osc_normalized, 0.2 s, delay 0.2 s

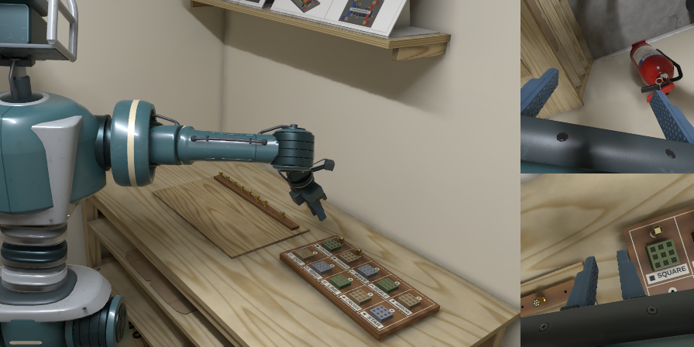R 305 -668 971, 21 -45 -87, -91 -42 0, 24. L 317 156 1373, 0 0 -100, 0 100 0, 110. Base. Camera -1032 -379 1688, 91 -8 -41, -7 -100 5

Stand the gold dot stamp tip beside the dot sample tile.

[0.197, 0.160, -0.032, -0.002, 0.003, 0.066, 0.56, 0.000, 0.000, 0.000, 0.000, 0.000, 0.000, -1.00, 0.000, 0.000, 0.000]
